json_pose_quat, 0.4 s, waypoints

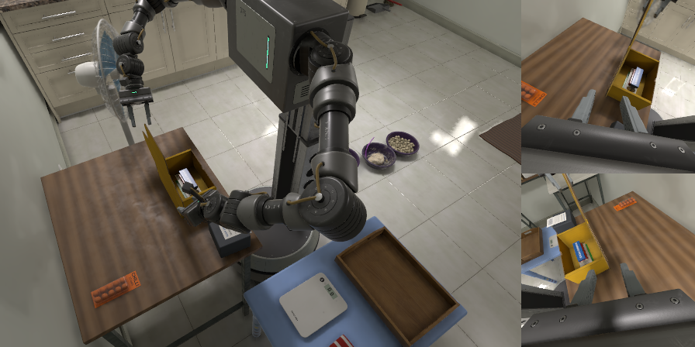R 475 -221 992, 20 74 -64, 96 -26 0, 44. L 469 201 992, 22 -73 -64, -96 -29 0, 45. Base. Camera 598 782 1827, -35 -53 -77, -86 51 4
{"right": {"position": [0.475, -0.221, 0.992], "rotation": [0.258, -0.720, -0.550, -0.336], "gripper": 0.044}, "left": {"position": [0.469, 0.201, 0.992], "rotation": [0.251, 0.727, -0.542, 0.340], "gripper": 0.045}, "base": [0.000, 0.000, 0.000]}

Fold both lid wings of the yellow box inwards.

{"right": {"position": [0.479, -0.200, 0.975], "rotation": [0.269, -0.700, -0.575, -0.327]}, "left": {"position": [0.474, 0.182, 0.975], "rotation": [0.262, 0.710, -0.563, 0.332]}}
